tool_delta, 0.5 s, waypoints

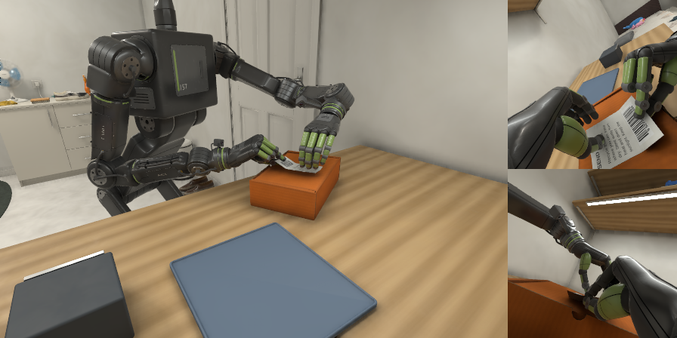R 66 258 702, 89 46 1, 45 -86 -23, 0, tips 15 39 124, 17 49 125, 6 45 62, -10 43 56, -22 41 51. L 130 251 652, -24 92 -30, 44 38 82, 26, tips 15 -26 125, 21 -67 126, 4 -68 125, -12 -68 122, -27 -70 109. Base. Camera 349, -1 38 93, 100 3 0

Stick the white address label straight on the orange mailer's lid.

R500499500500500500500t503509497i500498499m500500500r500499500l501500501 L500502503500500500501t500500500i500500500m500499500r500500500l500500500 B500500500
